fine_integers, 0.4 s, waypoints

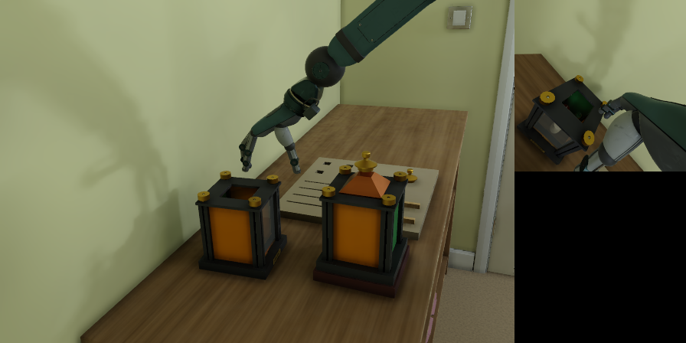R 559 -431 975, -1 -2 -100, 76 -65 0, 95, tips 15 -8 124, 24 102 125, 6 102 125. Base. Camera 910 433 1353, -32 -87 -38, -93 37 -6
55908,-43100,97534,28392,13171,-321,9454,1508,-789,12405,2392,10181,12546,629,10150,12519,0,0,0

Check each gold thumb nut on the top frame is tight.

55818,-42880,97759,26174,15615,-2239,5595,1515,1450,12437,2389,8244,12562,626,8121,12510,0,0,2
